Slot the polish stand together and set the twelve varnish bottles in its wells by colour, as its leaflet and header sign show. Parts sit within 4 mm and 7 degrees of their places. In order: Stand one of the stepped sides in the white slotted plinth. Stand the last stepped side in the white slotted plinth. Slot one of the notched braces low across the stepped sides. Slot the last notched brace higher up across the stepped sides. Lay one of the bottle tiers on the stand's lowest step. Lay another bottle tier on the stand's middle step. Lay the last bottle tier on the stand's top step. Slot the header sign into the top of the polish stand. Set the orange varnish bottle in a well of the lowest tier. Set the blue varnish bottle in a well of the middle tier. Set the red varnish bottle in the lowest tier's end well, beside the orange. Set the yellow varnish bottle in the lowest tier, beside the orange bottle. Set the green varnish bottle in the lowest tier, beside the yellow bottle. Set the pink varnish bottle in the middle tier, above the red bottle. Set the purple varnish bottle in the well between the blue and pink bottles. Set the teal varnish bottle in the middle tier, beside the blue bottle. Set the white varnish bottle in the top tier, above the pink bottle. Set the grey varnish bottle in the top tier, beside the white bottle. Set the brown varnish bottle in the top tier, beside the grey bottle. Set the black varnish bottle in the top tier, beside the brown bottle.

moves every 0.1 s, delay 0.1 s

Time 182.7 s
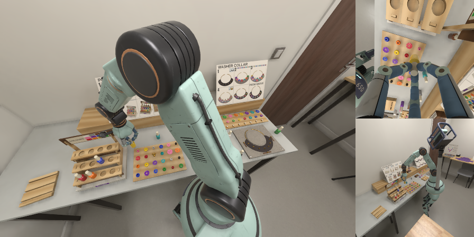C549 R434636330500600501502499600011t500485645i511507645m488507645e493518297 E457549

R457497454
R454506458
R453514461
R455520466
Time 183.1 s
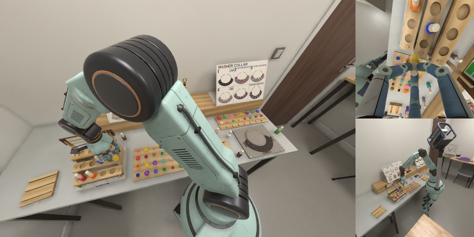C549 R415637311501600501502499600011t500485645i511507645m488507645e484521290 E457549

R460523473499499501500
R469523481
R479519489
R489516495
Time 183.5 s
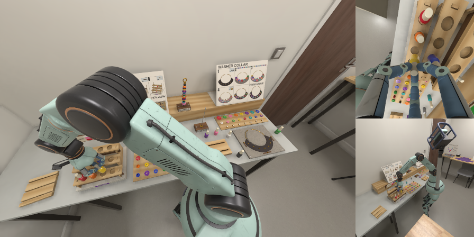C549 R400646300501600500501500600011t500485645i511507645m488507645e471531287 E457549

R496513498
R500507500
hold
hold
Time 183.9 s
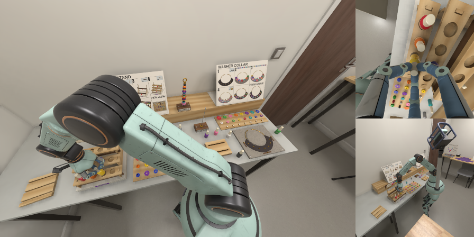C549 R398650299500600500501500600011t500485645i511507645m488507645e467535287 E457549

hold
Ri491494495m510495495
hold
R500500500
hold
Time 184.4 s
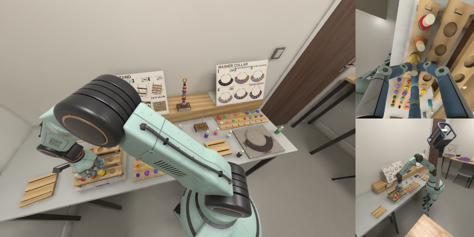C549 R398650299500600500501500600011t500485645i511506645m489507645e467535287 E457549

R500501500
R500504500
R499507500
R499509500
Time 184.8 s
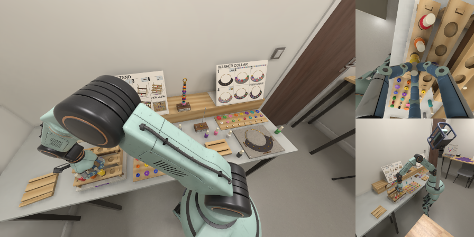C549 R398651299500600500501500600011t500485645i511506645m489507645e467535287 E457549

R500508500
R500507500
R500506500
hold
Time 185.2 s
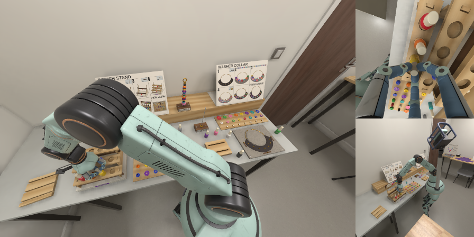C549 R398655299500600500501500600011t500485645i511506645m489507645e465537287 E457549

hold
Rt500505497i493496496m507496496
R500501500t500502499i497499499m502498499
Rt500499500i501501500m499501500
Rt500497500i503501500m497502500
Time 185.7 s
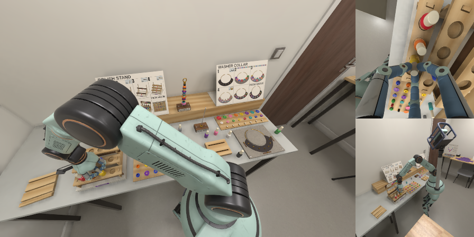C549 R398655300500600500501500600013t500485645i512507646m488507646e465537287 E457549

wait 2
Rt500501500
Rt500500501i502501500m498501500
Rt500499501i502502501m498501501
Rt500498501i502502501m498501501
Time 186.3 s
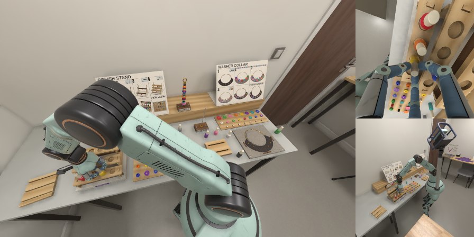C549 R398655299500600500501500600020t500482646i515509646m484510646e465537287 E457549

Ri502501501
R500499500t500496500i504502500m497501500
R500491500m497501500
R501483500
R504483501
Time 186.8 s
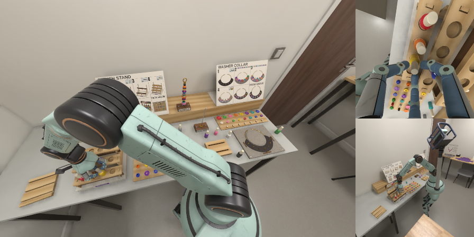C549 R398653299500600500501500600028t500478646i519511646m481511646e466537287 E457549

R510488503
R522489509500501500500
R535489514501502499500
R548488518501502499500
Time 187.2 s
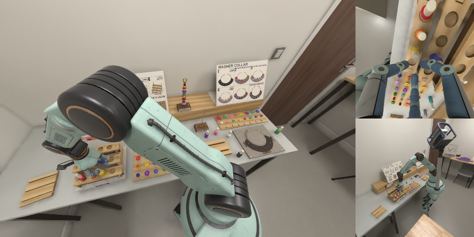C549 R405647302500600500502500600029t500478646i520511646m481511646e471531287 E457549

R556489521501502499500
R561490523501502499500
R562491523501502499500
R562492523501503499500
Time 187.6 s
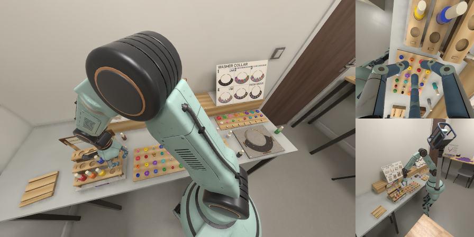C549 R429642311500600502505498600029t500478646i520511646m481511646e486520290 E457549

R561493523501503498500
R561495523501503498500
R562496522502504498500
R563496522502504498500
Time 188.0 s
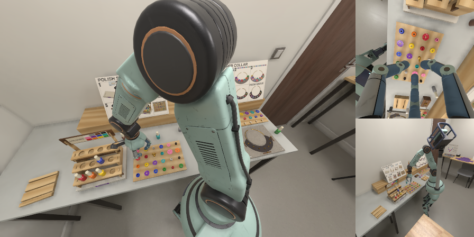C549 R456640321501600503509497600029t500478646i520511646m481511646e503511290 E457549

R563497522502504498500
R563498522502504498500
R562499522502504498500
R562499522502504498500
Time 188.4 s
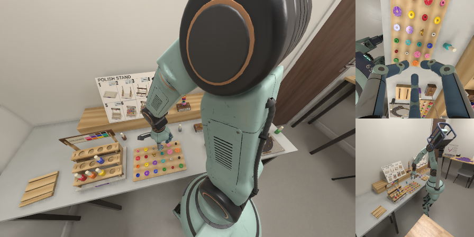C549 R483638330502600505515495599029t500478646i520511646m481511646e516507288 E457549

R563500522502504498500
R563500522503504498500
R563501521503504497500
R563501520502504497500
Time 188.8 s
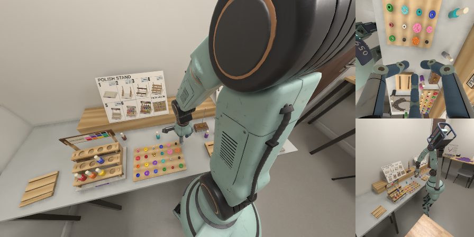C549 R510638339503600507521492597029t500478646i520511646m481511646e524505286 E457549

R564502521502504498500
R565502521503504498500
R564503521503504497500
R564503520502504497500
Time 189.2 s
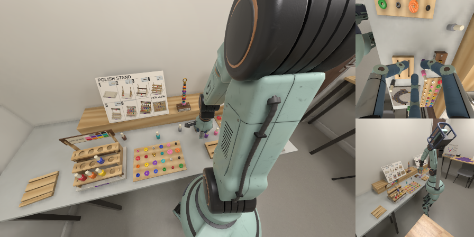C549 R537639348504599510526489596029t500478646i520511646m481511646e529506290 E457549

R564504519502505498500
R565505519502505498500
R565505519502504498500
R565505519502504498500
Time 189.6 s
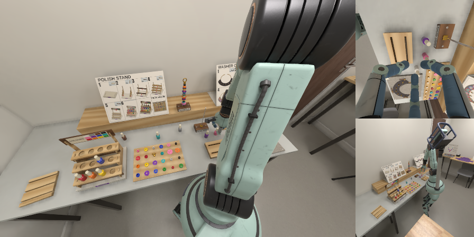C549 R565641356506599512533487594029t500478646i520511646m481511646e537508299 E457549

R565506518502504498500
R565506517502504498500
R565507517502504498500
R566507516503504498500
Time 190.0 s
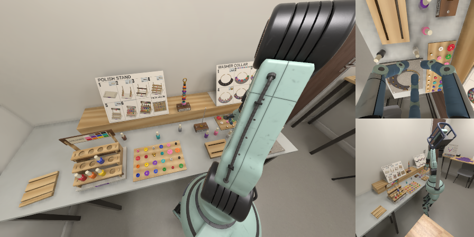C549 R592643363508599514538484591029t500478646i520511646m481511646e550514309 E457549

R565508516503504498500
R566508515502504498500
R566508515502504499500
R567509514502503499500
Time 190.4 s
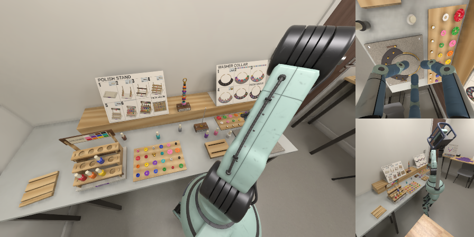C549 R620647369510598517543481588029t500478646i520511646m481511646e566522316 E457549

R566510513502503499500
R565510513502503499500
R566510512502503499500
R566510511502503498500
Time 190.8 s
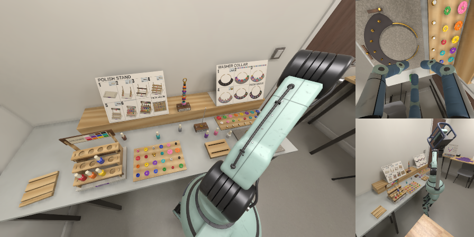C549 R648651375510598518547479586029t500478646i520511646m481511646e583535320 E457549

R567511510502503498500
R565512508502503499500
R560512506
R549510504502501499500
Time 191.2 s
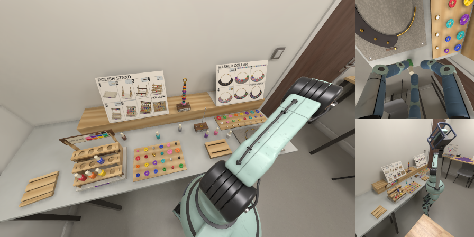C549 R675655378511597519550478584029t500478646i520511646m481511646e600555322 E457549

R536509503
R521509502501501499500
R509510501
R502506501
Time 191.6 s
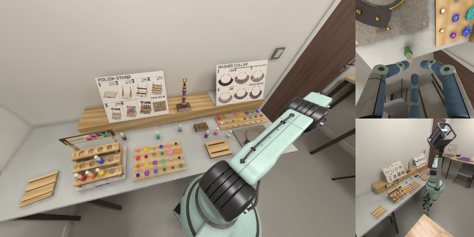C549 R688659379512597520551476583029t500478646i520511646m481511646e609574321 E457549

hold
R500500500
hold
hold
hold
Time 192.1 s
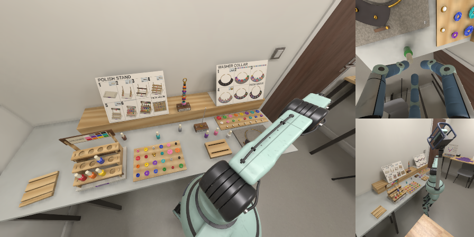C549 R689660379512597521551476583029t500478646i520511646m481511646e610575321 E457549

R499506498
R498512497t500503500i497498500m502499500
R498517497t500503499i497498499m504498499
R499520498t500504500i497498500m504498500
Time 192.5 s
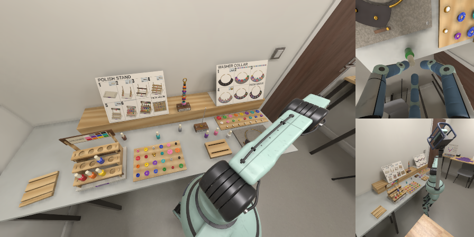C549 R688664378512597521551476583026t500479646i519510646m482511646e610575321 E457549

R499518498t500501500i499500500m501499500
R499513499t500504499i495497498m505497498
R499507500t500501500i499500500m501499500
Rt500503499i495497498m505497498
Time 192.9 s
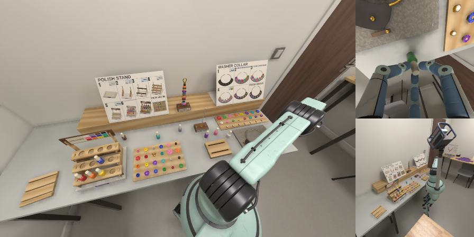C549 R688670377512597521551476583018t500483645i515508645m486508645e610578322 E457549

Rt500499500i501500500m500500501
Rt500503499i496498499m504498498
Rt500506498i492496497m508495496
Rt500508497i490495496m510495495
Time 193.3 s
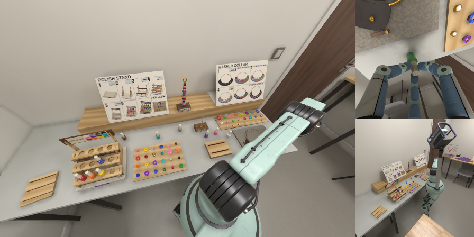C549 R688671378512597521551476583014t500484645i513507645m487507645e610579322 E457549

Rm509495495
hold
Ri491495495
hold
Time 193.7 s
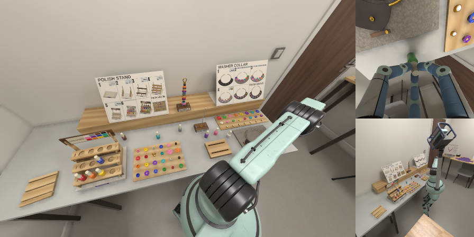C549 R688671377512597521551476583012t500485645i512507645m488506645e610579322 E457549

hold
R498490500
R494479500
R480470499
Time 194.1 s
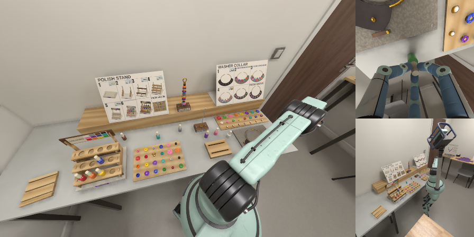C549 R687668377512597521551476583012t500485645i512507645m488506645e610577322 E457549

R465466499
R452465497
R445468496
R441471494
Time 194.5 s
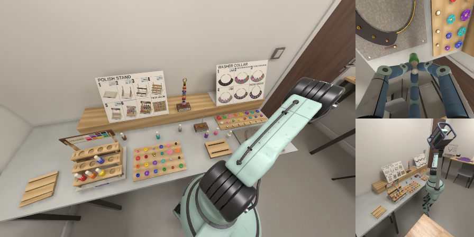C549 R671654377513597521551475583011t500486645i512507645m489506644e600555321 E457549

R439473493m508497496
R438475492
R438478492
R438479491
